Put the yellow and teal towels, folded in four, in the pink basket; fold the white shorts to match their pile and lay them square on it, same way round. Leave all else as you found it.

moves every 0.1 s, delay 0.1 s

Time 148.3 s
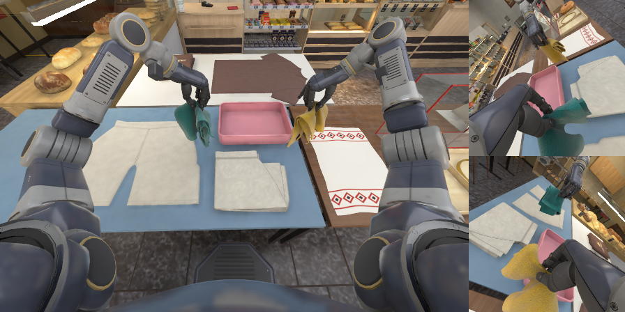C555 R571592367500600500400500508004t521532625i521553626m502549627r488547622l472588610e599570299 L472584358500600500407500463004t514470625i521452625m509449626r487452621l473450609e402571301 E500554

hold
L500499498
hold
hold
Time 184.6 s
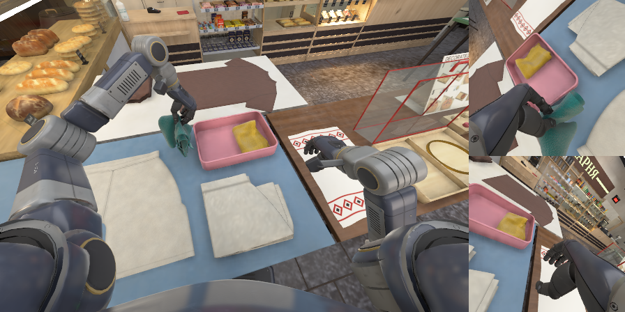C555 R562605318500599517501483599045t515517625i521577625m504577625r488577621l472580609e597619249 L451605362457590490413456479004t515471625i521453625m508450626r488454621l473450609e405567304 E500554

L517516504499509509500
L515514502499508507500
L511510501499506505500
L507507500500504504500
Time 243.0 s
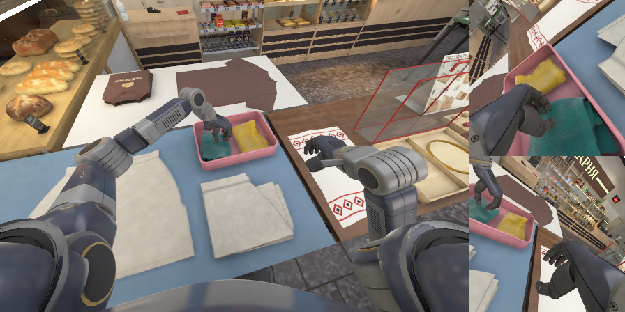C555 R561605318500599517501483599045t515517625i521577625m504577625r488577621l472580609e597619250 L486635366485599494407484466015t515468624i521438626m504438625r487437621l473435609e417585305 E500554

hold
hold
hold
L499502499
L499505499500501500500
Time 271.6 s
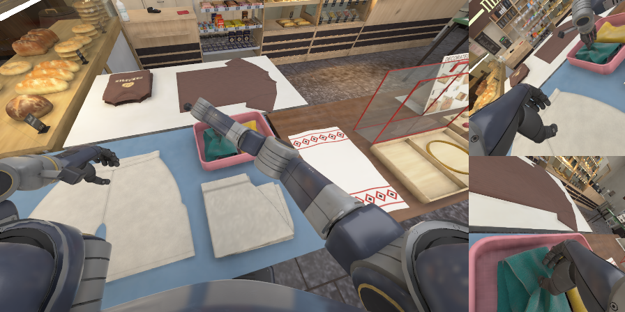C555 R484642385499600498549502587024t515528624i521566625m504566625r488566621l473568609e528586307 L409602306500600508500508400040t515481624i521426626m504426625r487425622l473423610e394609225 E500554

R501511499
R501505498
Ri500500501
Rt500503499r500496500l500496500
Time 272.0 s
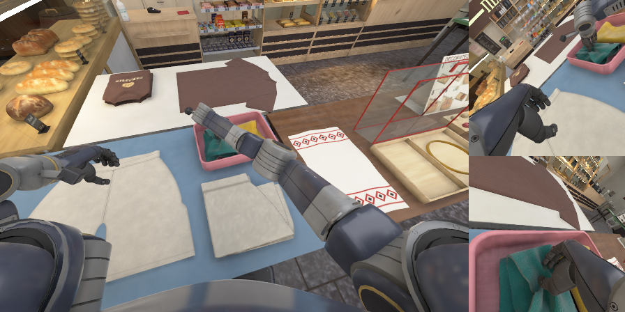C555 R483646385499600499548501587023t515528624i521566625m504566625r488566621l473568609e527587306 L409602306500600508500508400040t515481624i521426626m504426625r487425622l473423610e394609225 E500554

Rt500508498i500498499m500499500
Rt500509498i500497499m500498500l500496500
Rt501506499
Ri500499500
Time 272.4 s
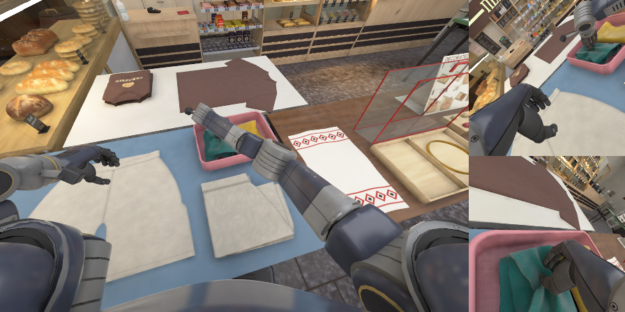C555 R483646385499600499548501587016t515533623i521564625m504565625r488561621l472563609e527588306 L409602306500600508500508400040t515481624i521426626m504426625r487425622l473423610e394609225 E500554

Rt500501500r500499500l500499500
Rt500500501i500501500m500500501r500500501
R501501498t500490503i500510503m500509502r499510503l499509502
R500501496t499471503i500524503m500524503r499529503l497523501
R500501495t500460500i500536500m500531501r500533501l498534496
R501502496t501463497i500531497m500534498r501529499l498528493
R501502496500500500500t501469494i500525495m500527497r501521497l502513495
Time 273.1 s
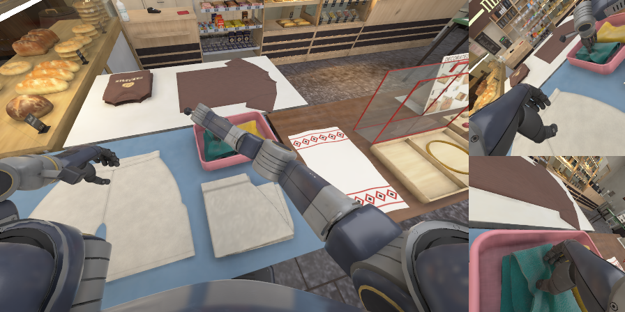C555 R483646385499600499548501587056t515513627i521585628m504583627r487585625l470585610e527588306 L409602306500600508500508400040t515481624i521426626m504426625r487425622l473423610e394609225 E500554

R501502496t501478493i500517494m500522496l502508496
R501501496t500485494i500512495m500514496r500506498
R500500496t499500500i500505498l501503498
R500499496t499508503i500496502m500503499l501501500
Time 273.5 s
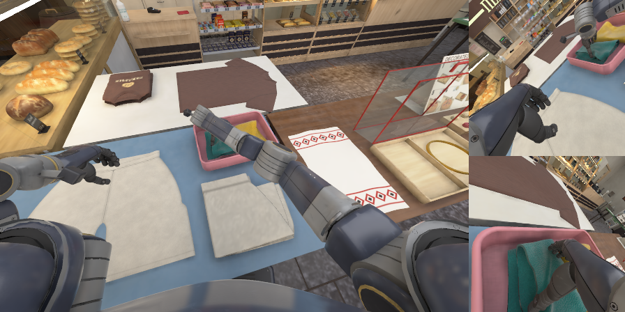C555 R482646383500600499548501587096t516480620i521612621m504611623r488606622l471603603e528589306 L409602306500600508500508400040t515481624i521426626m504426625r487425622l473423610e394609225 E500554

R500499496t500510504i500492504m500500501
R500500496i500492504m500497502r499499501
R499500496t500503501i500494502m500495502
R499499496i500495502m500494502
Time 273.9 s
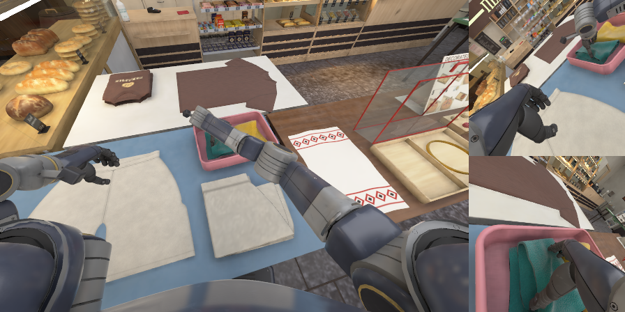C555 R482646382500600499549501587096t515488623i521608623m504613623r488605621l473602604e528590305 L409602306500600508500508400040t515481624i521426626m504426625r487425622l473423610e394609225 E500554

R499499495500500500500m500494501
R500500495i501496501m500494501
R500500496m500494501
R500500496
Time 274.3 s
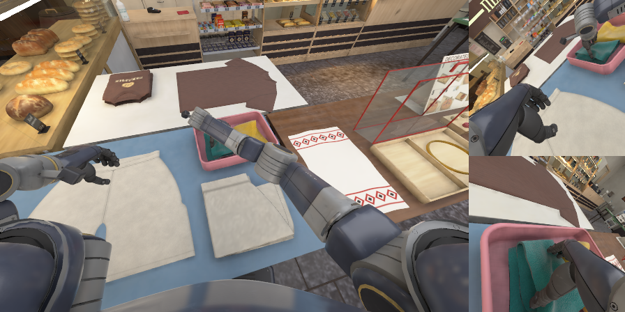C555 R481646380500600500549500587096t515489623i521602625m504607625r487605622l473602604e529590305 L409602306500600508500508400040t515481624i521426626m504426625r487425622l473423610e394609225 E500554

R499500496m500496501
R499500496i500501500
R499500496m500496501
R500500496
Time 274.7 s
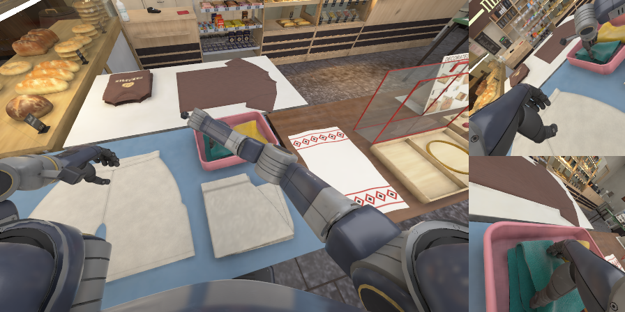C555 R480646379500600500549500587096t515490623i522603625m504605625r487605622l473602604e529591305 L409602306500600508500508400040t515481624i521426626m504426625r487425622l473423610e394609225 E500554

R500500496
R500500496500500500500
R499500496
R499500496i499499500
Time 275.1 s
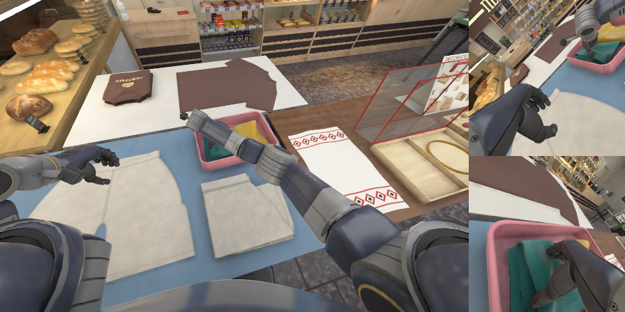C555 R480646378500600500549500587096t515490623i522603625m504604626r487605622l473602604e529591305 L409602306500600508500508400040t515481624i521426626m504426625r487425622l473423610e394609225 E500554

R499500496i499498500
R500500496i499498500m500498500
R500500496i499498500
Ri499497501
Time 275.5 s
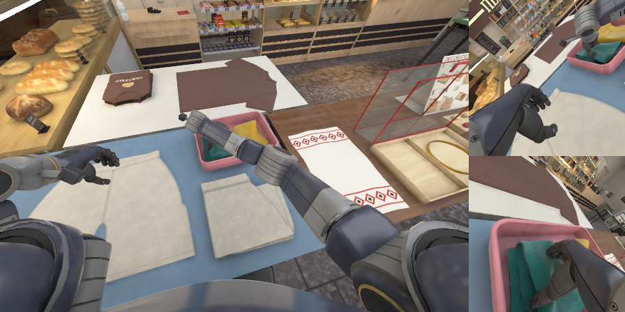C555 R479646377500600500549500587096t515490623i521602625m504603626r487605622l473602604e529592305 L409602306500600508500508400040t515481624i521426626m504426625r487425622l473423610e394609225 E500554

Ri500496501
Ri500495501m501499500
Ri500495501m501500500
Ri500495501
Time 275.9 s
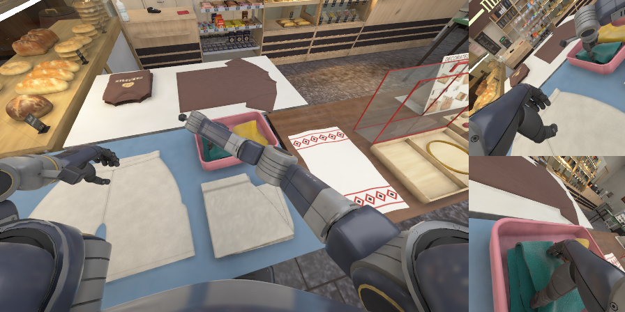C555 R479646377500600500549500587096t515490623i520598626m505603625r487605622l473602604e529592305 L409602306500600508500508400040t515481624i521426626m504426625r487425622l473423610e394609225 E500554

Ri500494501m500501500
Ri500494501
Ri500494501
R501498499i500494502m499502500
R501492499i500494502
R501485499i500496501
R501476499
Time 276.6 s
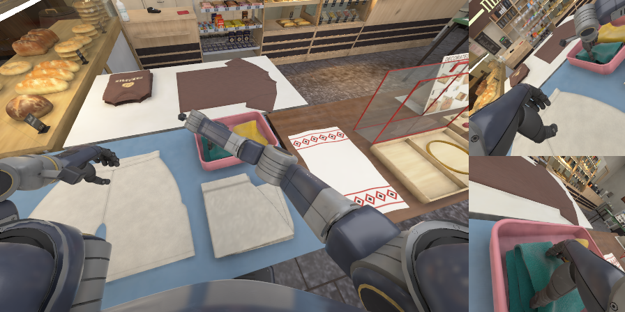C555 R479644377500600500549500587093t515489623i520591628m504604625r487605622l473602604e529591305 L409602306500600508500508400040t515481624i521426626m504426625r487425622l473423610e394609225 E500554

R502470498i501510498e505489507
R503470496501498500500i501513497
R505472492501496500500i501512497
R509474487501493500500
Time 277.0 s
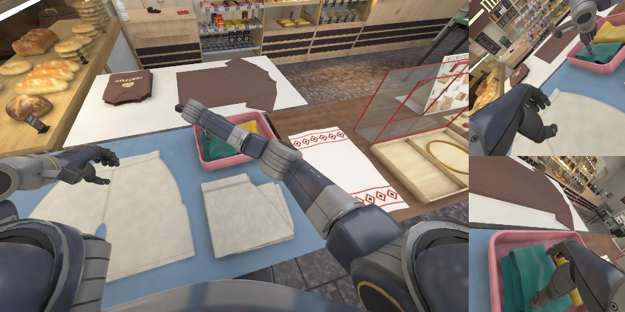C555 R479633376500600500547500588096t515489623i521598626m504604625r487605622l473602604e532589307 L409602306500600508500508400040t515481624i521426626m504426625r487425622l473423610e394609225 E500554

R512476483502490499500
R513479481502489499500
R512483481502490499500
R510488484501492500500
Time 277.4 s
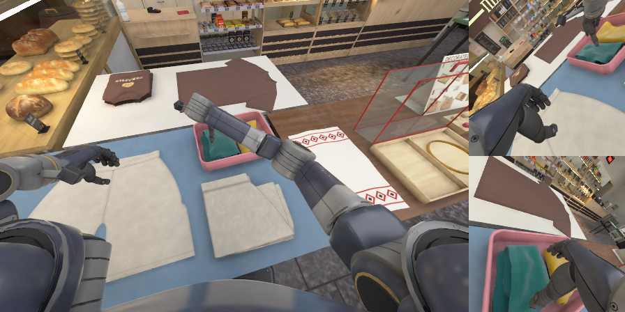C555 R484623370501600503535497594096t515489623i521604625m504605625r487605622l473602604e543592308 L409602306500600508500508400040t515481624i521426626m504426625r487425622l473423610e394609225 E500554

R507492489501494500500
R504496494
hold
hold
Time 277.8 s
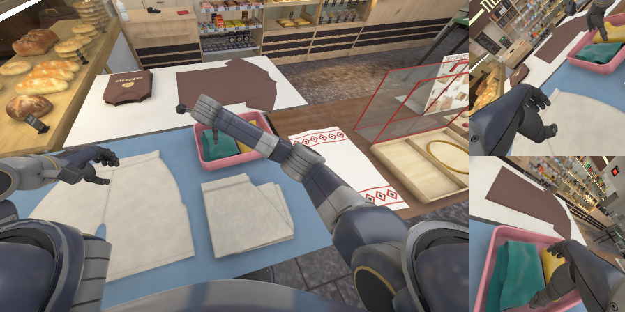C555 R486619365501600505526495596096t515489623i521604625m504605625r487605622l473602604e549594308 L409602306500600508500508400040t515481624i521426626m504426625r487425622l473423610e394609225 E500554

R501499499500499500500t500502501i500499501m500499500l500499501
R502498495500496500500t500512501i500488501m500491500r500492500l500492504e506498501 L502499501500501500500
R502497489500493500500t500515501i500486501m500488500r500489500l500490504 L503499504500503500500e501504510
R502495483500489500500t500512500m500488500r500489500l500491504 L503500507500504501500e501506514
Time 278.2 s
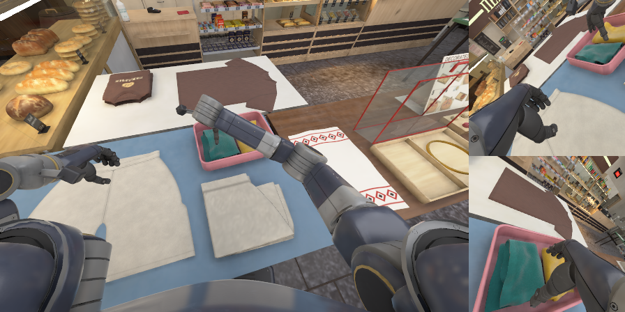C555 R487619363501600505521495598083t515497624i521593626m504597625r487598622l473595607e551594308 L409602307501600508498508400040t515481624i521426626m504426625r487425622l473423610e395610227 E500554

R503495479499485500500i500492499m500488500r500489500l500491502 L504500509500505501500e499503514
R503495477499484500500i500490499m500488500r500489500l500487501 L504500510500506500500e496500512
R502496477500484500500t500501498i500489500m500488500r500489500l500486501 L504501511500506500500
R501495477500483500500t500509499i500489500m500488500r500489500l500495500 L503501511500506500500
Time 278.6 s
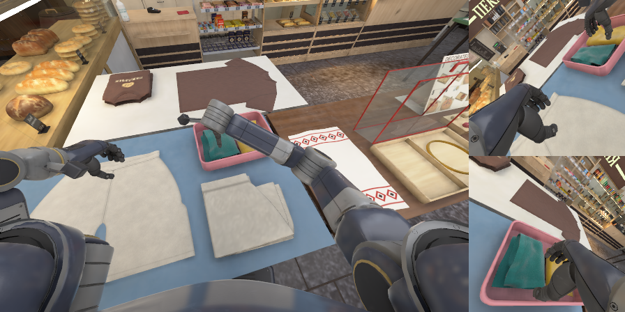C555 R487617354500600505500495600064t515504625i521583625m504584625r487586622l473582609e557597306 L411602311501600508490508401040t515481624i521426626m504426625r487425622l473423610e394610231 E500554

R501495477499483500500t500512500i500495500m500495500r500495500l500497500 L503501511500506500500
R501496477500484500500t500512500i500496500m500496500r500495500 L504501511500506500500
R501497477500484500500t500503500i500497500m500498500r500496500l500498500 L505502511500506501500
R500498477499484500500t501513498i499490499m500494499 L505502511500505501500
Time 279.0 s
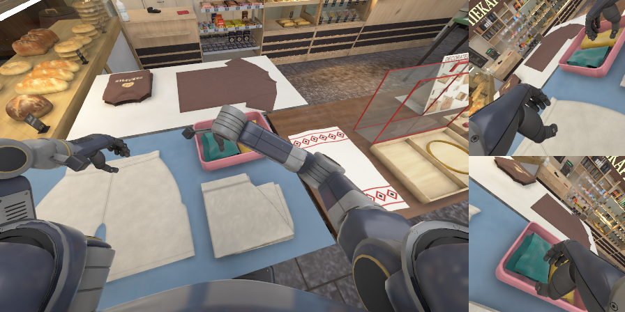C555 R487615343499600505472495596043t515517624i521575625m504575625r487577622l473577609e565601303 L412603317501600507480507402040t515481624i521426626m504426625r487425622l473423610e391608236 E500554

R500497478499484500500t500502500i500499500m500499500e513502496 L504502511500505500500
R500497477500484500500t501513498i500495499m500497499e513501496 L504502512500506500500
R500498477500483500500t499497501i500505501m500502501 L504502512500506500500
R500499477499483500500m500502500 L504502512500506500500
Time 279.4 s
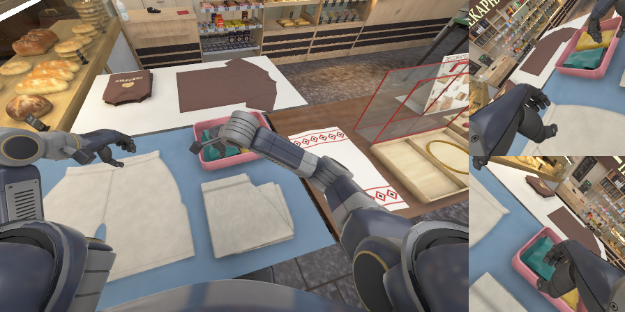C555 R486614335498600504451496587032t516525623i521570625m504572625r487575622l473577609e569602301 L413604322502600507472507404040t515481624i521426626m504426625r487425622l473423610e390608239 E500554

R499498478499484500500 L505503512500506501500
R499498477500484500500i500501500m500501500 L505503512500506501500
R499499477500484500500t500499500 L504503512500505500500
R499499477499484500500 L504502513499505500500
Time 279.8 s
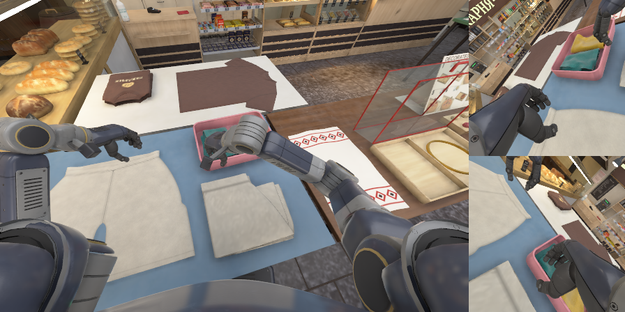C555 R486614325498600503431496572040t515520624i521574626m504575625r487575622l473577609e572604299 L415606328502600506464506407040t515481624i521426626m504426625r487425622l473423610e389606244 E500554

R499500477499484500500 L505502513499506500500
R498500477500484500500 L505503513500506500500
R498500477500483500500e505499500 L505504513500506501500e497495510
R497501477500483499500 L505504513500506501500e497494511
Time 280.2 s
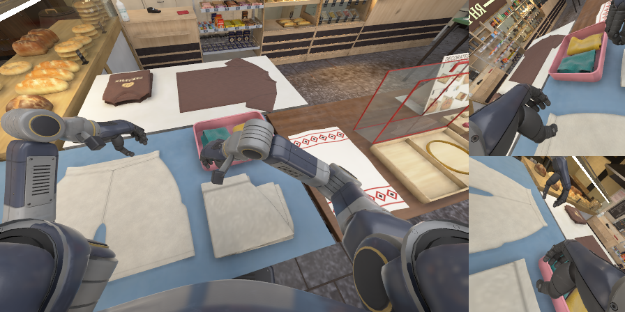C555 R484614313497600502413497549040t515519624i521574626m504575625r487575622l473577609e575605297 L417608335502600504454504411040t515481624i521426626m504426625r487425622l473423610e388603251 E500554

R497501478500484499500 L505504514500506500500
R496501477499484500500 L505505514500506500500
R496502476499484500500 L505505514500506500500
R496503476500484500500 L506505514500506501500
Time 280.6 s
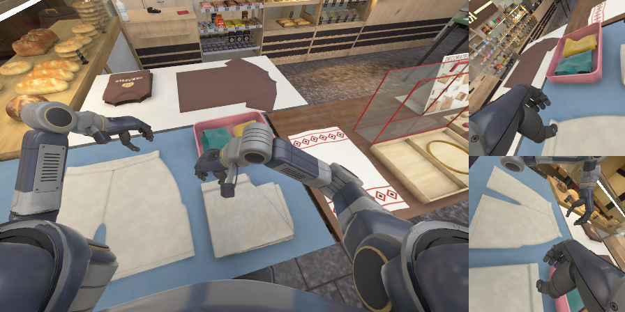C555 R482615305498600501404498529040t515519624i521574626m504575625r487575622l473577609e575605297 L418610341502600503447504415040t515481624i521426626m504426625r487425622l473423610e388602255 E500554

R496503476500484500500 L506506514500506501500
R495503477500483500500 L505506515500506500500
R494503477500483500500 L505506515500506500500
R494504477500484500500 L506506515500506501500
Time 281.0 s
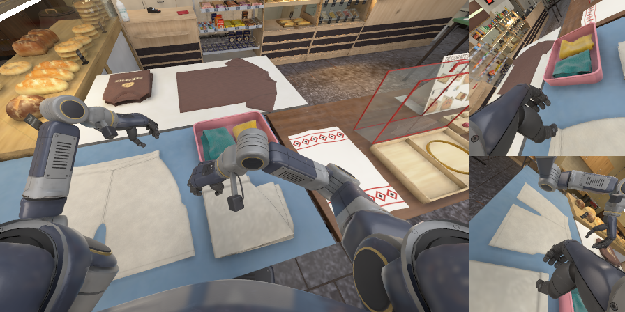C555 R480616295498600501400498503040t515519624i521574626m504575625r487575622l473577609e573605297 L420613348502600503439503421040t515481624i521426626m504426625r487425622l473423610e388601261 E500554

R494505476500484499500 L506507515500505501500
R495505476500484499500 L506507515500505500500
R494505477500484500500e492497505 L506507516500506500500
R493505477500484500500 L506508516500506501500
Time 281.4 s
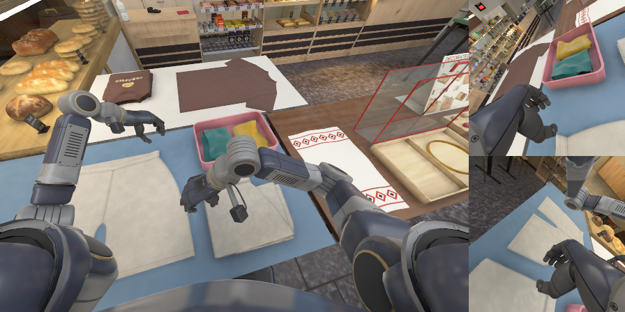C555 R477619285499600501402499478040t515519624i521574626m504575625r487575622l473577609e569605298 L423617355502600502433502426040t515481624i521426626m504426625r487425622l473423610e390599268 E500554

R493505476500484500500 L506508516500506501500e503492516
R493506476500484500500 L506508516500506501500
R493507476500484500500 L506508516500506501500
R493506478500485500500 L506507514500505500500
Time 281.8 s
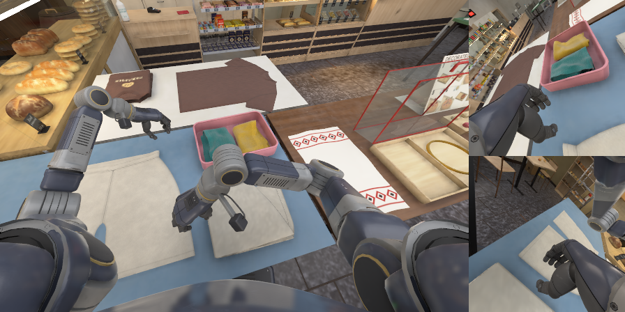C555 R473621274500600501411500455040t515519624i521574626m504575625r487575622l473577609e564604301 L425621363500600501426501433040t515481624i521426626m504426625r487425622l473423610e392596275 E500554

R494505482500488500500 L505506512500504500500
R496504486500491500500 L504504509500504500500
R497503490500494500500 L503502506
R499501495500497500500 L503501503500501501500
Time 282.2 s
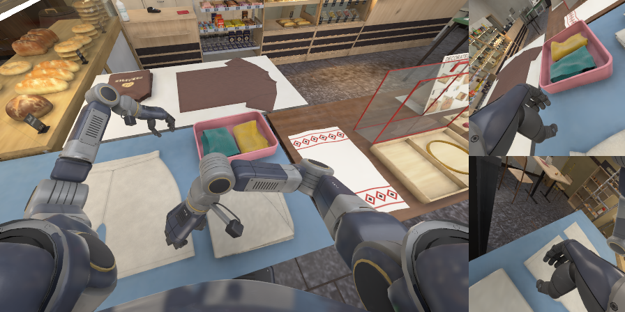C555 R470624267500600501420500440040t515519624i521574626m504575625r487575622l473577609e558604301 L427624368501600500422501438040t515481624i521426626m504426625r487425622l473423610e394594281 E500554

hold
R501499499
hold
hold
B498503499
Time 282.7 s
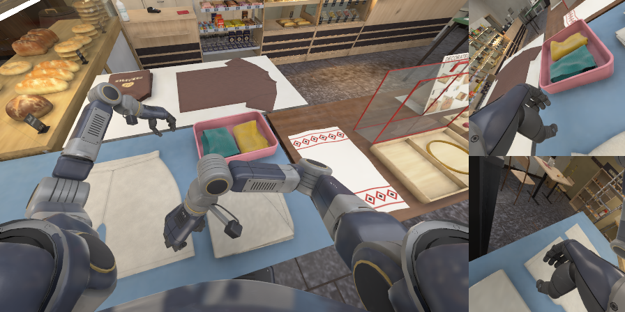C555 R470624267500600501421500439040t515519624i521574626m504575625r487575622l473577609e557604302 L427624369500600500421500438040t515481624i521426626m504426625r487425622l473423610e395594282 E500554

B496508497
B493514495
B490519493
B487524491
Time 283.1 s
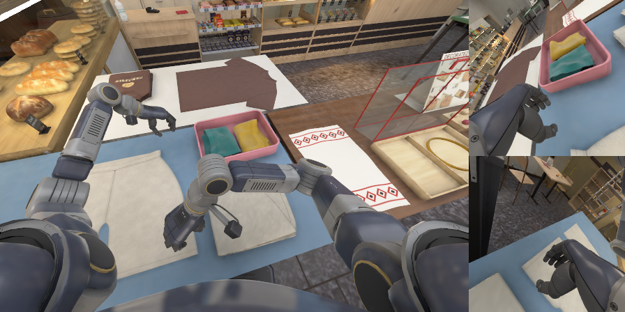C555 R470624266500600500421500439040t515519624i521574626m504575625r487575622l473577609e557604302 L426624369499600500421500438040t515481624i521426626m504426625r487425622l473423610e395594282 E500554

L499499498 B485529490
B482535488
B480539486
B478543484
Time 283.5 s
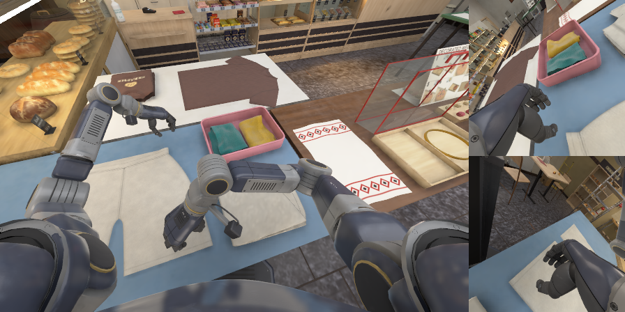C555 R470624267500600500421500439040t515519624i521574626m504575625r487575622l473577609e556604301 L426624369500600500421500438040t515481624i521426626m504426625r487425622l473423610e394594282 E500554

B476547483
B474551482
B472554481
B471557479
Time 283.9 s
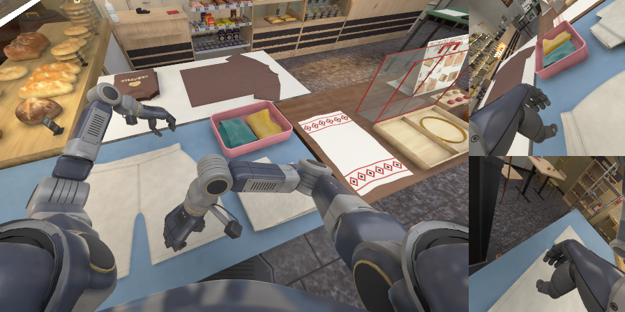C555 R470624267500600500421500439040t515519624i521574626m504575625r487575622l473577609e556604301 L426624369500600500421500438040t515481624i521426626m504426625r487425622l473423610e394594282 E500554

B470559478
B470560478
B469562478
B468563478
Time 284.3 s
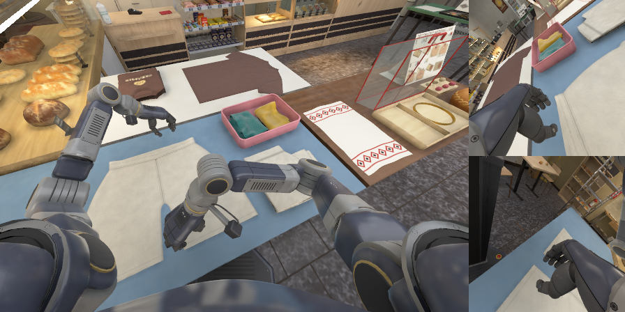C555 R470624267500600501421500439040t515519624i521574626m504575625r487575622l473577609e559604304 L427624369500600500421500438040t515481624i521426626m504426625r487425622l473423610e398594283 E500554

B468564477
B468563477
B468563477
B469562478
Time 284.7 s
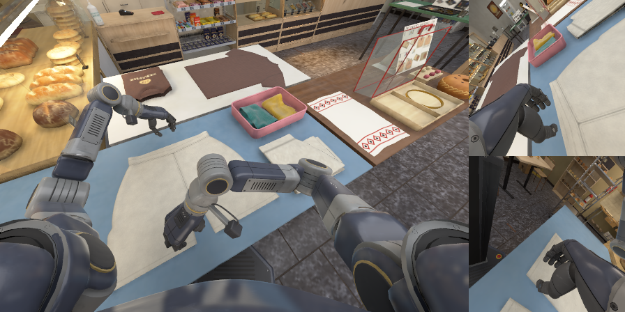C555 R470624267500600501421500439040t515519624i521574626m504575625r487575622l473577609e560604304 L427624369500600500421500438040t515481624i521426626m504426625r487425622l473423610e398594283 E500554

B470560478
B470557479
B471555480
B473552481
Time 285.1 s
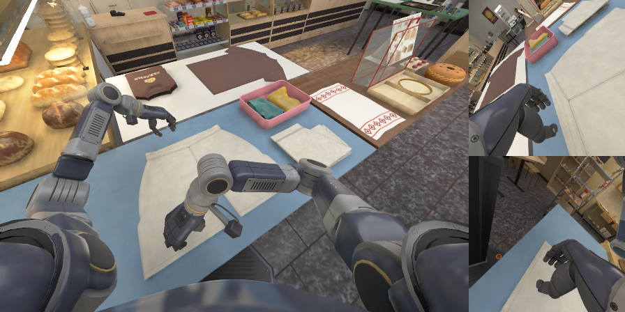C555 R470624267500600500421500439040t515519624i521574626m504575625r487575622l473577609e560604304 L427624369500600500421500438040t515481624i521426626m504426625r487425622l473423610e398594283 E500554

B475549483
B477545484
B479541485
B482537487
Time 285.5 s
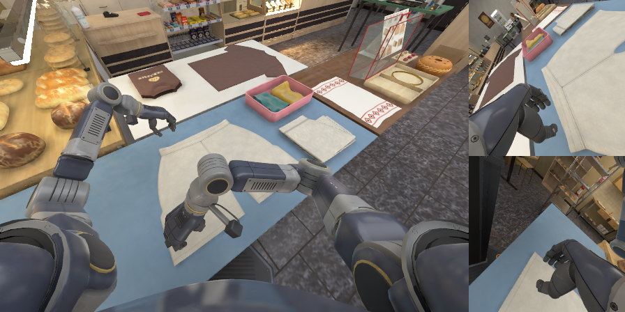C555 R470624267500600501421500439040t515519624i521574626m504575625r487575622l473577609e559604303 L427624369500600500421500438040t515481624i521426626m504426625r487425622l473423610e397594283 E500554

B484532489
B486527490
B488522492
B491516494
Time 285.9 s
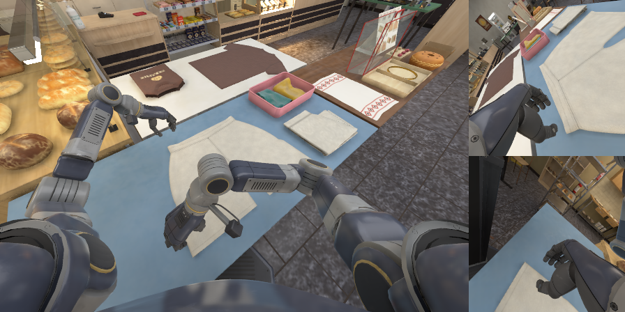C555 R470624267500600501421500439040t515519624i521574626m504575625r487575622l473577609e559604303 L427624369500600500421500438040t515481624i521426626m504426625r487425622l473423610e397594283 E500554

B494511496
hold
hold
hold
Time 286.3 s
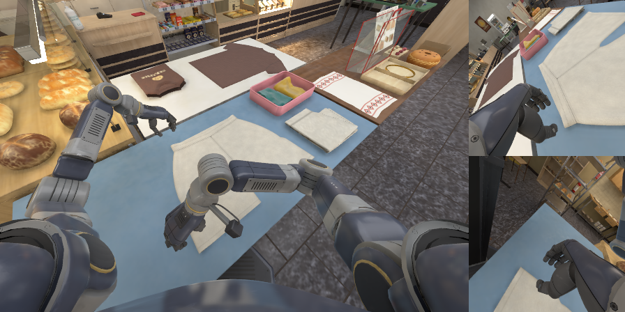C555 R470624267500600501421500439040t515519624i521574626m504575625r487575622l473577609e558604302 L427624369500600500421500438040t515481624i521426626m504426625r487425622l473423610e396594283 E500554

hold
hold
R500500498 L500500498
R500504499501500499500 L501504498501500499500
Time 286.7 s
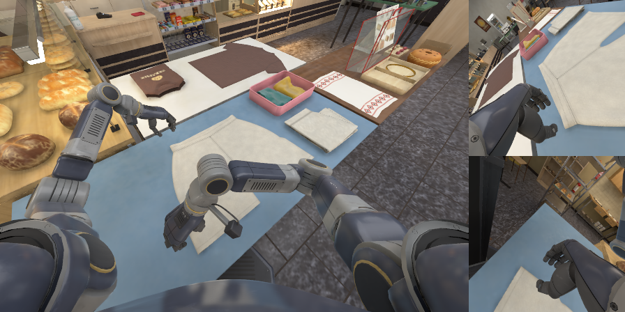C555 R470624267500600501421500439040t515519624i521574626m504575625r487575622l473577609e557604302 L427624369500600500421500438040t515481624i521426626m504426625r487425622l473423610e395594282 E500554

R501510500 L502509498502500498500
R501516500501500498500 L503514498502500497500
R501519499502501497500 L503518498503501496500
R500521499503501497500 L502520497504501496500
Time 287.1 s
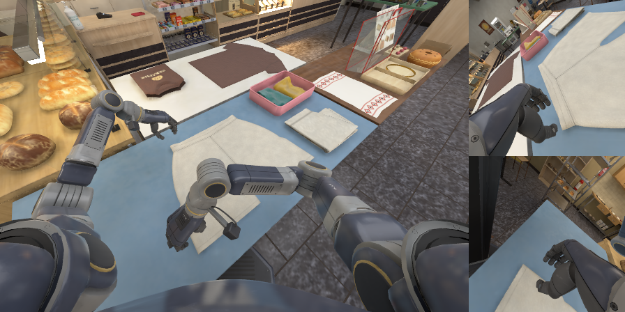C555 R470629267503600502421503439040t515519624i521574626m504575625r487575622l473577609e557605301 L428629369504600503421504439040t515481624i521426626m504426625r487425622l473423610e396597280 E500554

R500521499503500497500 L502521497503500496500
R500519499502500497500 L503519498503500496500
R500516500502500498500 L503516498503501497500
R501512500 L502511498502500498500
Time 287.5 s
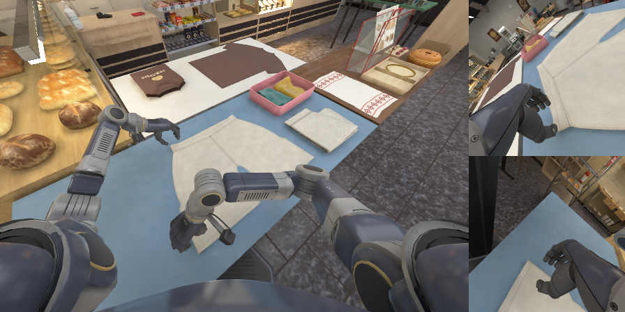C555 R470639267508600506421510439040t515519624i521574626m504575625r487575622l473577609e556608299 L429639368510599508421513440040t515481624i521426626m504426625r487425622l473423610e399605276 E500554

R501508499501500499500 L502507498501500498500
R501504499 L501503498
hold
hold
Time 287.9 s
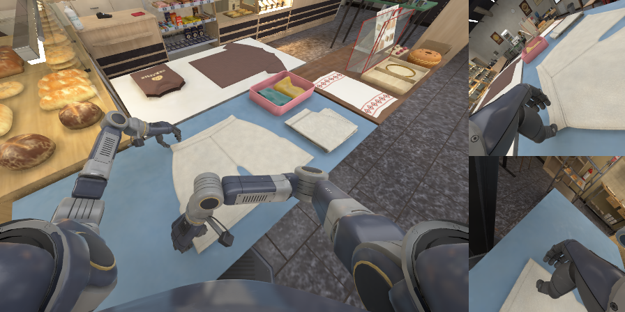C555 R470641268509599507421511439040t515519624i521574626m504575625r487575622l473577609e556608298 L429641368512599509421515440040t515481624i521426626m504426625r487425622l473423610e400607275 E500554

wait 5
R501502499 L501502499
R501504499 L500505498501500500500
R500507498 L500507497
R499509498501501500500 L499509497
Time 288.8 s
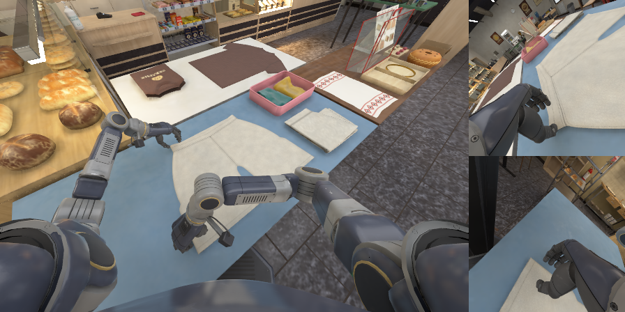C555 R470642268509599507421511439040t515519624i521574626m504575625r487575622l473577609e556609298 L429643368512599509421516440040t515481624i521426626m504426625r487425622l473423610e400607274 E500554

R500510498 L499510498e500501499
R500510498e502501499 L500510499e500500499
R501509499 L501508499
R501508499 L502507499
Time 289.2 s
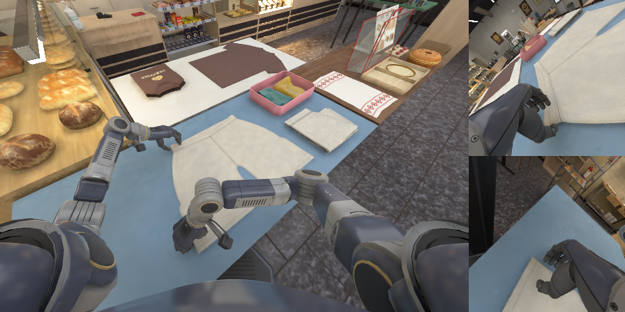C555 R469647267509599507421512440040t515519624i521574626m504575625r487575622l473577609e557610297 L428648367512599510421516440040t515481624i521426626m504426625r487425622l473423610e401609273 E500554

R501506499 L502506499
R501504499 L501504499
hold
hold
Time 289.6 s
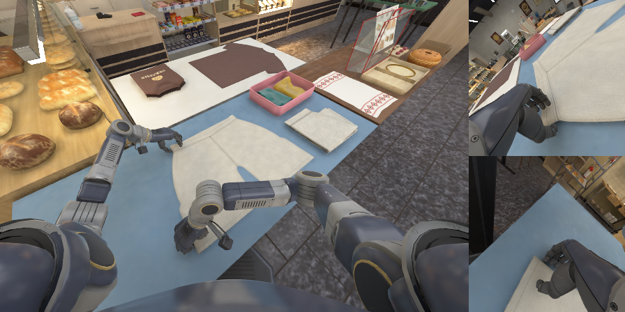C555 R469650267509599507421512440040t515519624i521574626m504575625r487575622l473577609e558611296 L428650367512599510421516440040t515481624i521426626m504426625r487425622l473423610e401609273 E500554

hold
R501500500
R501501500 L501501499
R501502499
R501502499 L501502499
Ri500501500
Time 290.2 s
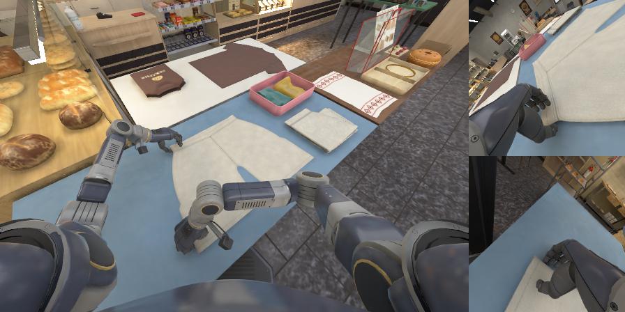C555 R469650267509599507421511440040t515519624i521573625m504575625r487575622l473577609e558611296 L428650368512599510421516440040t515481624i521426626m504426625r487425622l473423610e401609273 E500554

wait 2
R501503500i501502500
hold
Lt499500501
Ri500503501
R502502499 Lt499501501
hold
R502503500500500500500t500505500i500496500m500495500r500494499l500496500 L502503500500500500500t500494500i500506500m500505500r500505500l499503500
